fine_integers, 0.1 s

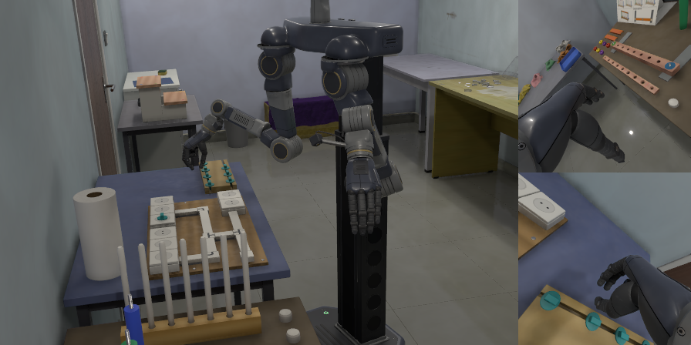R 327 -440 86, 1 0 -100, 96 -27 1, 18, tips 15 30 124, 24 64 126, 6 63 126, -10 40 66, -21 39 59. L 268 538 215, 0 0 -100, -50 -87 0, 96, tips 15 12 123, 21 -106 124, 4 -106 125, -13 -107 122, -28 -104 102. Base. Camera 976 1588 772, -39 -86 -33, -90 43 -6
32740,-43977,8592,24973,18990,116,1832,1483,3013,12439,2402,6351,12550,647,6338,12555,-1001,4027,6597,-2118,3944,5907,26774,53816,21546,-30335,8049,6,9600,1507,1205,12307,2107,-10568,12423,400,-10621,12530,-1251,-10688,12155,-2811,-10438,10221,0,0,0

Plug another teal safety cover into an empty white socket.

29743,-48327,8553,25066,18875,-41,1813,1521,3043,12435,2408,6339,12552,643,6264,12561,-1008,4022,6580,-2156,3956,5826,26780,53826,21535,-30338,8048,16,9600,1507,1205,12307,2107,-10568,12423,400,-10621,12530,-1251,-10688,12155,-2812,-10438,10221,19,2,2
